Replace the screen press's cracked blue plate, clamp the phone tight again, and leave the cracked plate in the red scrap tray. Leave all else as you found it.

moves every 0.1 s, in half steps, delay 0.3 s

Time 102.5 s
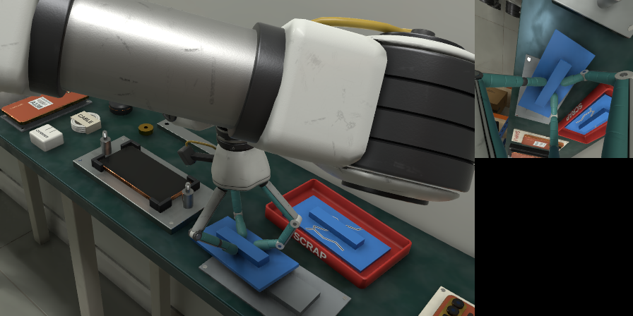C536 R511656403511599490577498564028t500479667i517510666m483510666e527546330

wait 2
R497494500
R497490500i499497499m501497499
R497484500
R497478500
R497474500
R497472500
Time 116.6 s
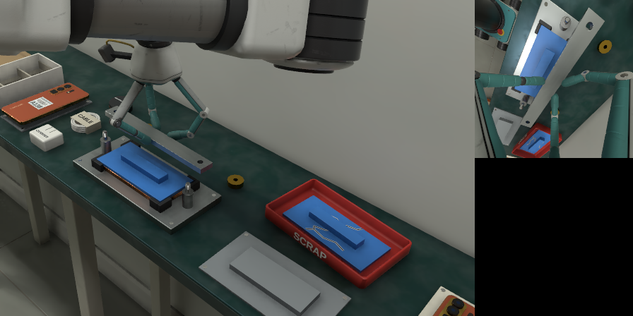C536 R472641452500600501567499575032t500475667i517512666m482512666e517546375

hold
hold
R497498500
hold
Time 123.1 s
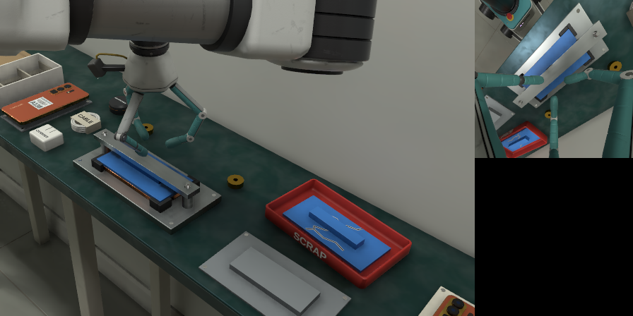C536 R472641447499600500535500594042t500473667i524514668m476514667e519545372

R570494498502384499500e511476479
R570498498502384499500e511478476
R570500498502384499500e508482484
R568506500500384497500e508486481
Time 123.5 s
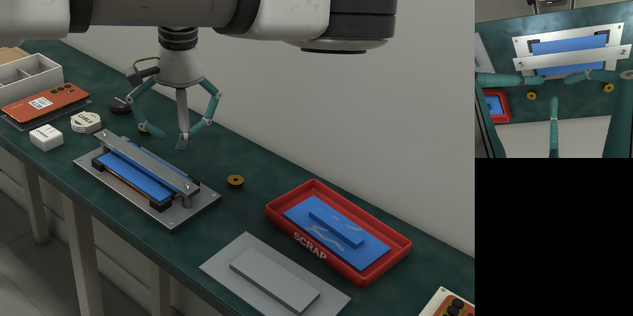C536 R483639447499600500471500596042t500473667i524514668m476514667e522538369

R567512498499384498500e504492489
R562524497500384500500e502500493
R556532499500384500500
R543546499502386499500
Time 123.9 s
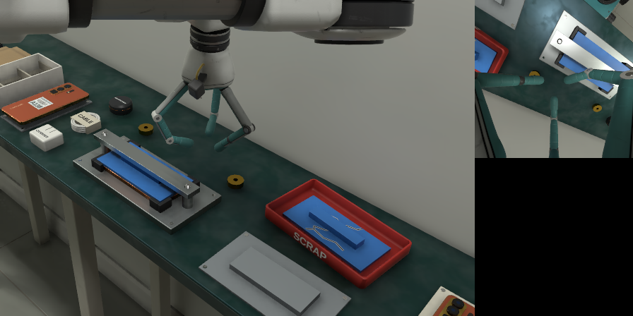C536 R495639447499600500419499559042t500473667i524514668m476514667e523535365

R532552498502392499500
R517550499502412499500
R507542499502436499500
R500526500502464499500
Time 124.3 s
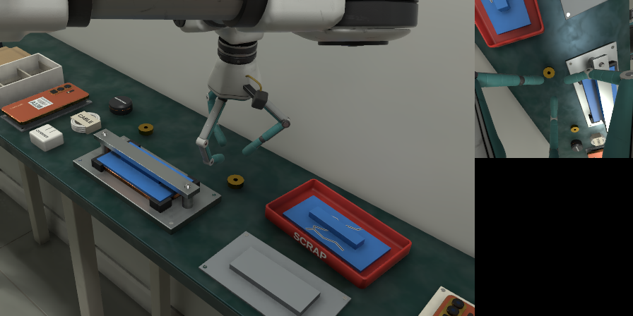C536 R506646447499600500400499490042t500473667i524514668m476514667e523536364

hold
hold
hold
R497498500
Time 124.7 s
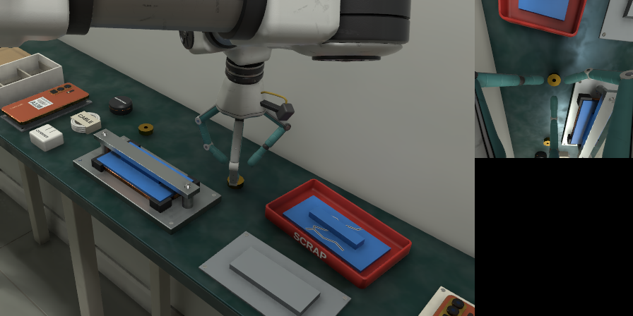C536 R508652447499600500409499458042t500473667i524514668m476514667e523539365

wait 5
R497516500
R497534500499498498500e495516509
R496544501e491524515
R497540502e493518513
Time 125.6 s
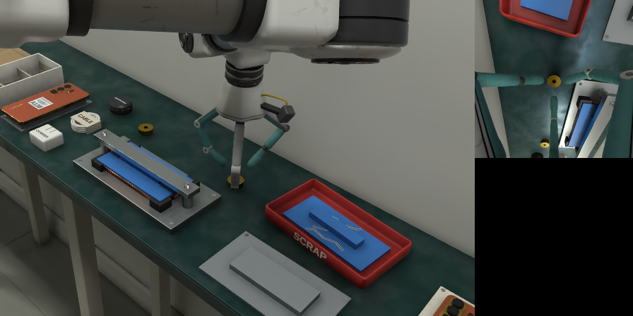C536 R508653447500600500410500456042t500473667i524514668m476514667e523539365

R497526500500500500500e495516507
R496514498
hold
Rt500503500i498498500m502498500
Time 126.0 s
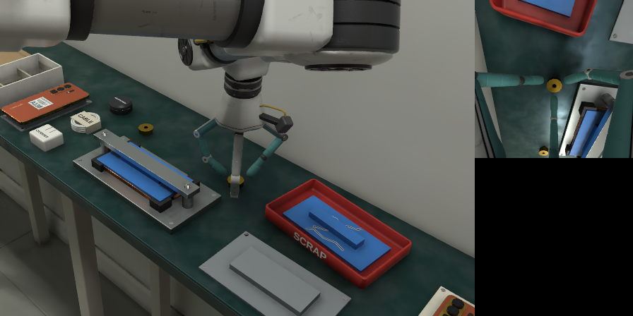C536 R508659447500600500411500455042t500473667i524514668m476514667e522542367

Rt500508500i493495500m507496500
Rt500512500i490494500m510494500
Rt500502499i497499499m503499499
Rt500503497i496498497m504498497
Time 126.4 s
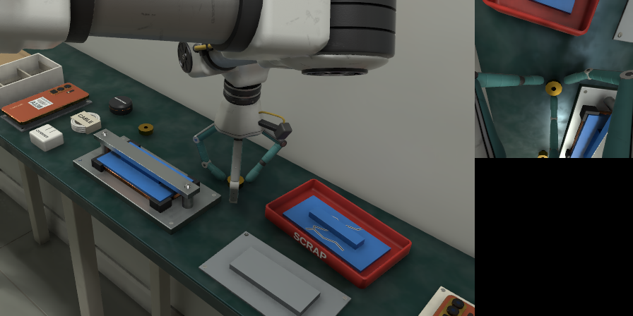C536 R507661447500600500411500455041t500474667i523514668m477514667e521543367

Rt500504496i494496496m506496496
Rt500505498
hold
Rt500505499i494497498
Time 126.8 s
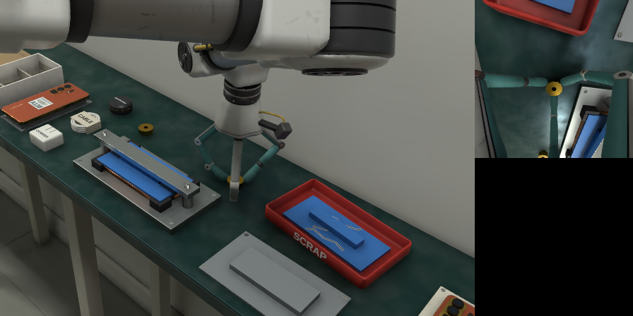C536 R507661447500600500411500455027t500480666i517510667m483510667e521543367

Rt500505498i494497497
Ri493496497m506496498
hold
Rm507496497
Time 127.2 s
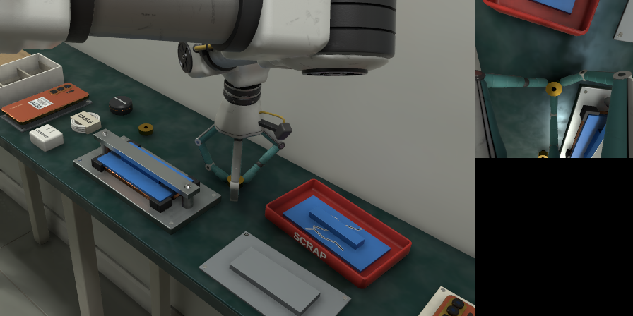C536 R507661447500600500411500455025t500481666i517509667m484509666e521543367

Rt500505497
Rt500506497
Ri493496496m507496496
hold
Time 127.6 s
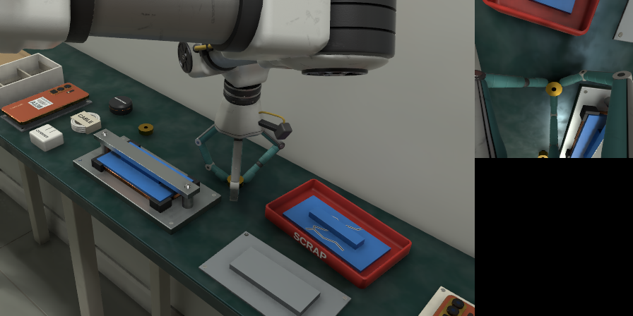C536 R507661447500600500411500455025t500482666i516509667m484509667e521543367

Ri492495496
hold
R497486500m508495496
R497464500
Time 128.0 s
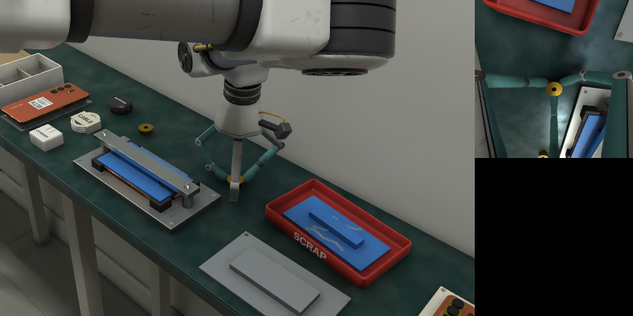C536 R507661447500600500411500455024t500482666i516509667m484510666e521543367

R497440500500484500500
R495420497500458500500
R486414488500428500500
R474414480500406500500e512440480
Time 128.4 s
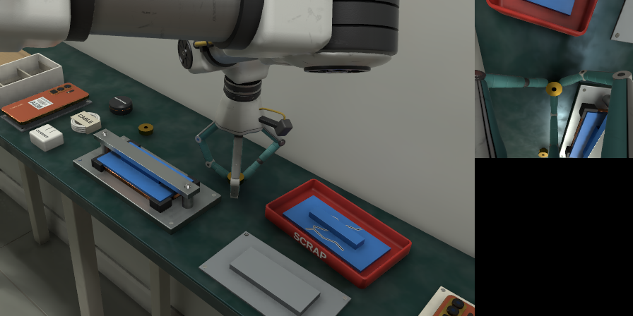C536 R507658447500600500411500455024t500482666i516509667m484509666e522542367

R461426467500394500500
R446446454499388498500
R437468443499386498500
R430484438500384500500
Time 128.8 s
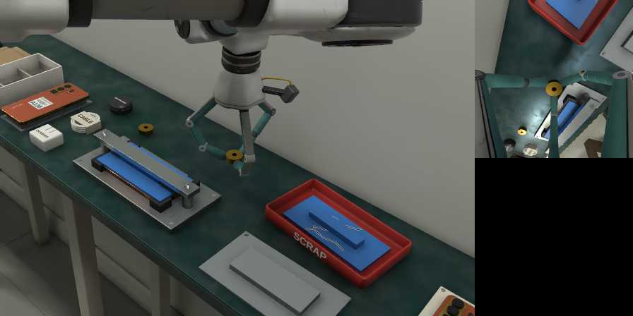C536 R505645445500600500435500424024t500482666i517509667m484509666e524535364

R433494441498388501500e507484474
R435504444498396501500e505488481
R447512455498416501500
R462520469498440501500
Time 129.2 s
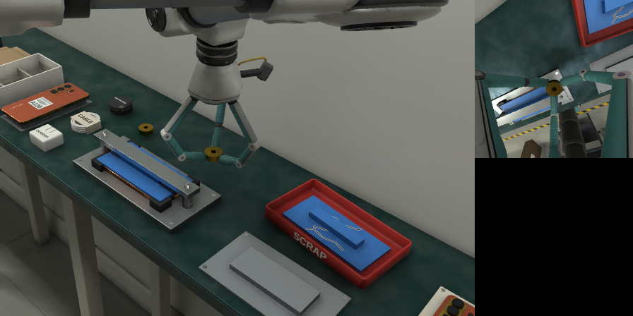C536 R496639436500600501494501400024t500482666i517509667m484509666e526529359

R479520483500464500500
R489514493
hold
hold
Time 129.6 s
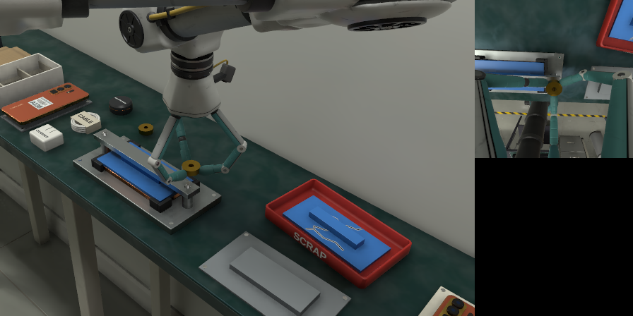C536 R488642429500600500539500408024t500482666i517509667m484509666e526528357

hold
R497502500
R497506500
R497510500
R497510500
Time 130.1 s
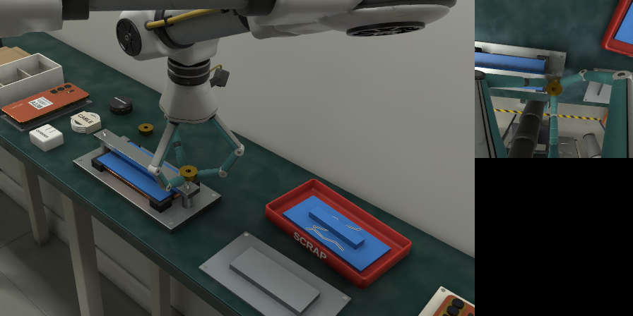C536 R487643428500600500543500410024t500482666i517509667m484509666e526529357

R497510500
R497508500500504500500
R497506500500522500500
R497502500500548500500
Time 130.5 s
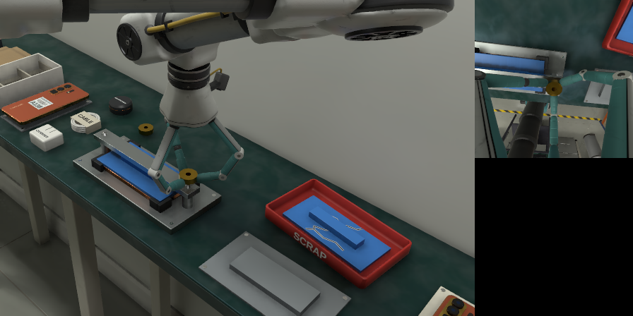C536 R487645428500600500543500410024t500482666i517509667m484509666e526530357

R497498500500584500500
R497498500500612500500e501520489
R497498500500628500500
R498498501499634498500
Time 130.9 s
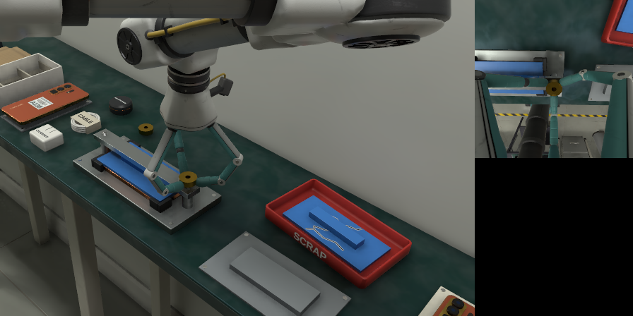C536 R487646428500600500529500404024t500482666i517509667m484510666e526531357

R497498500500638500500
R497498500500640500500t500506498i491496496m507494496
R497498500500640500500e500526484
R497498500500638500500
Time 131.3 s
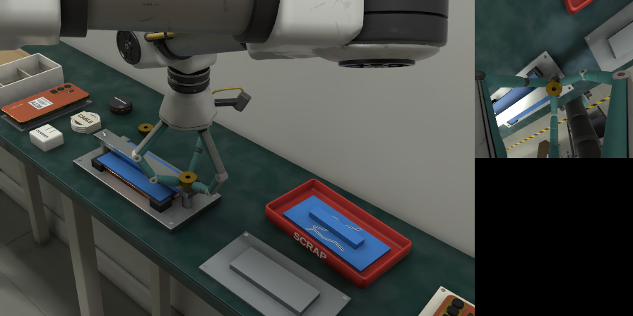C536 R487646428500600500460500408024t500482666i517508667m485510666e526535355

R497498500500638500500
R497498500500638500500
R497498500500640500500e497528487
R497498500500640500500
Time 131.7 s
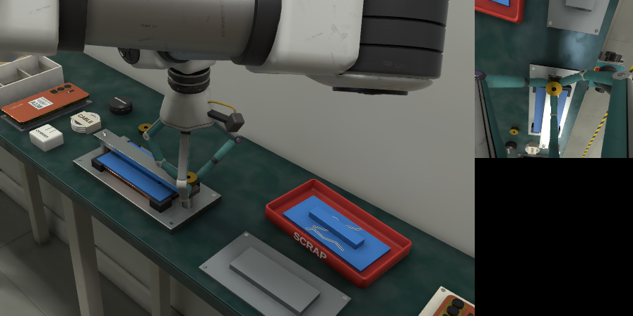C536 R487646428500600500407500463024t500482667i517509667m484509666e526540353

R497498500500640500500
R497498500500640500500
R497498500500640500500e496528488
R497498500500638500500
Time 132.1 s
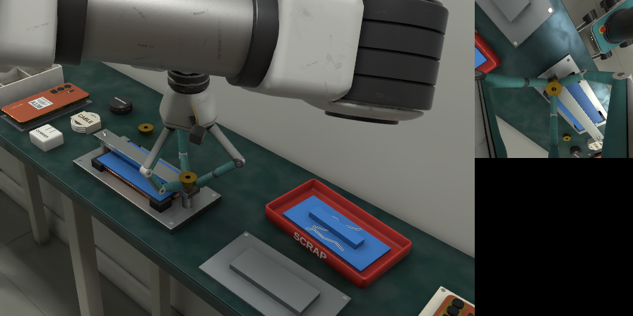C536 R487646428500600500408500540024t500481667i517509667m484509666e526544351

R497498500500638500500
R497498500500638500500e496526488
R497498500500640500500
R497498500500640500500
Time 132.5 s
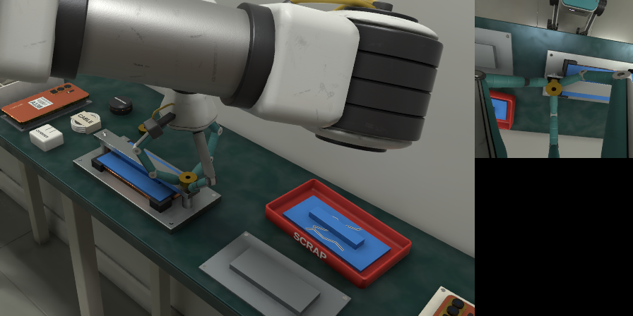C536 R487646428500600500463500593024t500481667i516509667m484509666e525549349

R497498500500640500500
R497498500500640500500e493528488
R497498500500638500500
R497498500500638500500
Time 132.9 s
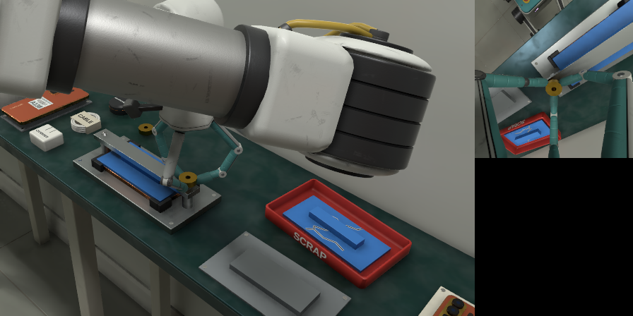C536 R487646428500600500539500592024t500482667i516509667m484509666e524554347

R497498500500638500500e492528486
R497498500500640500500
R498498501500640500500
R497498500499632498500t500505498i493497497m505495497e490528490
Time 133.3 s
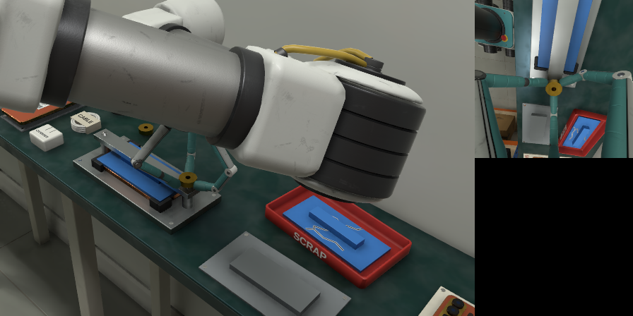C536 R487647428500600500593500538024t500482667i516509667m484509666e523559345

R497498500499596498500t500502499i498499499m502498499
R497498500499544498500t500499500i501500500m500501500
R497498500502474499500t500499500i501501500m499501500
R497498500502416499500t500498500i501501500m498501500
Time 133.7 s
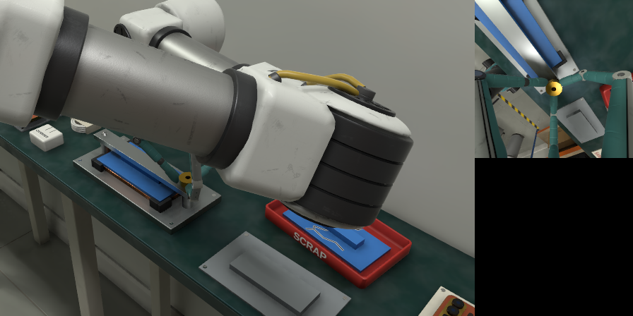C536 R487647428500600500593500463024t500481667i516509667m484509666e521564344

R497498500500380500500t500498500i502501500m498501500e511470504
R496498501500364500500t500497500i503501500m497502500
R498498501500360500500m498501500
R497498500500358500500i501501500e512464506
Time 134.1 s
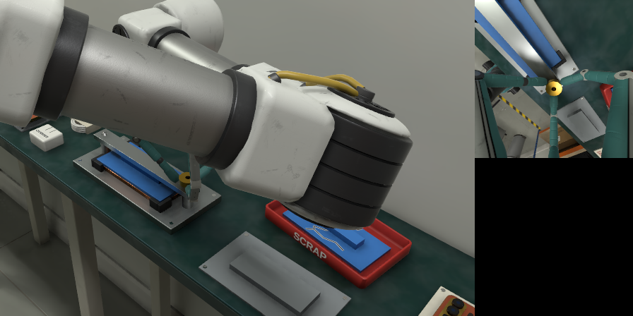C536 R487647428500600500597500477029t500479667i518510667m482510667e521564344

R499498498500356500500
R498496501500356500500i500501500
R497498500500356500500
R497498500500358500500t500499500e509466508
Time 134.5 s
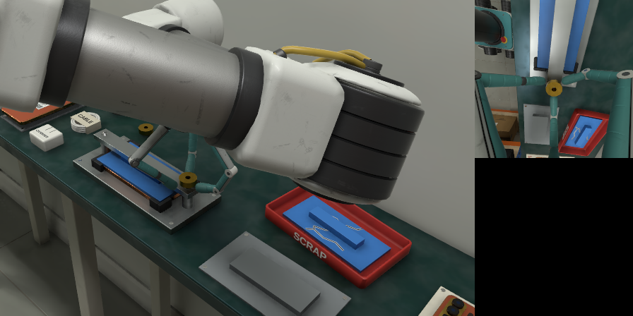C536 R487647428500600500579500561035t500476667i521511667m480512667e523557346

R497498500500358500500
R498496501500358500500
R497496500500356500500
R497496500500356500500e506466511
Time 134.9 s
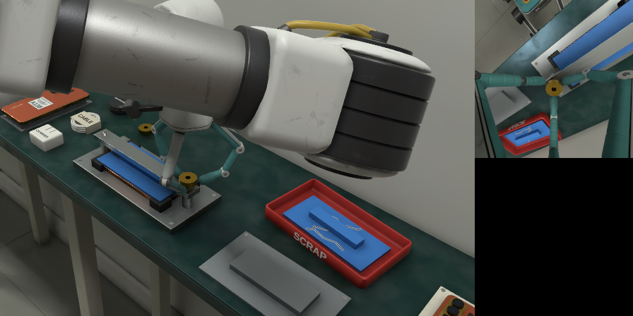C536 R487647428500600500521500598035t500476667i521512667m480512667e524554347

R497498500500356500500
R498498501500358500500
R498498501500358500500
R497498500500358500500e503470510
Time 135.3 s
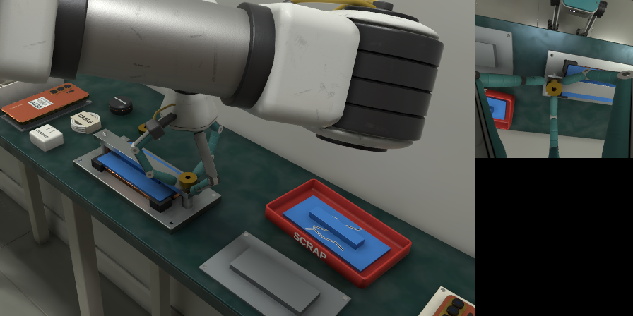C536 R487646428500600500444500583035t500475667i521512667m480512667e525549349

R497496500502356499500
R497498500502356499500
R497498500502356499500e503468508
R497498500500356500500
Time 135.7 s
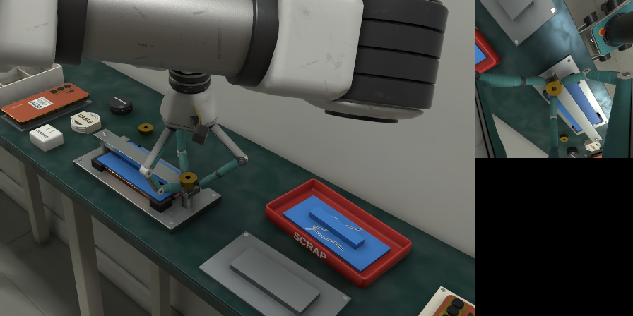C536 R487647428499600500401499517035t500475667i521512667m480512667e526544351

R497496500500356500500
R497496500499358498500
R497498500500358500500e500470513
R497498500500358500500
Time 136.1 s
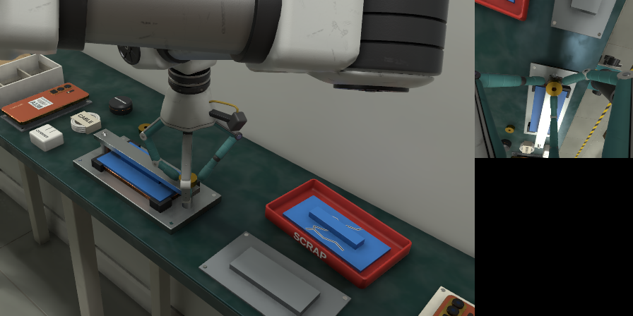C536 R487646428500600500420500440035t500475667i521512667m480512667e526539353

R497498500500356500500
R497496500500364500500
R497496500500402500500
R497498500500444500500
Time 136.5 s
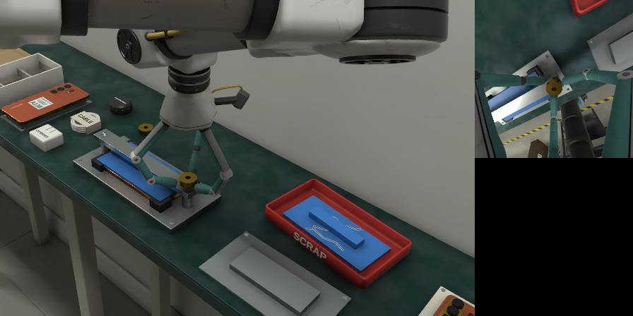C536 R487646428500600500487500401035t500475667i521512667m480512667e526534356

hold
hold
hold
hold
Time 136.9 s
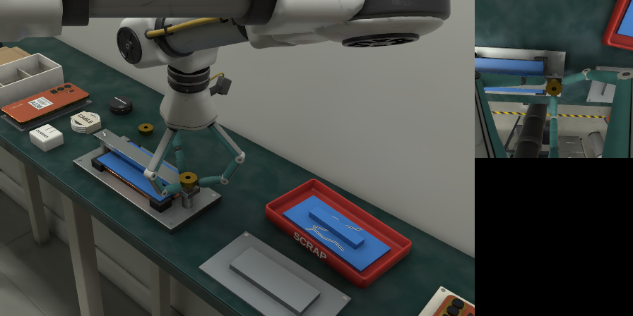C536 R487646428500600500539500408035t500475667i521512667m480512667e526531357

R497498500502502499500t500505500i496498500m504498500
Rt500510500
R497498500500504500500t500505500i496498500m504498500
R497498500500512500500t500499500i500500501m499500500
R499498498500550500500t500503498i496498498m503498498e501506494
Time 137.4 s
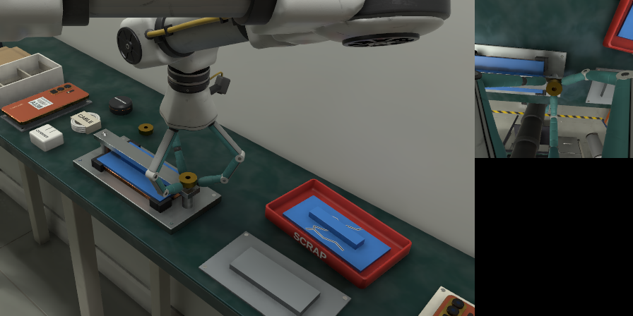C536 R487646429500600500540500408030t500479667i519511667m482511667e526531357

R499498498500596500500t500507496i493496496m507496496
R497498500500632500500t500509495i490495494m510494495
R497498500500648500500t500506497i494497497m506496497
R497498500500652500500t500505498m505496498e502526483
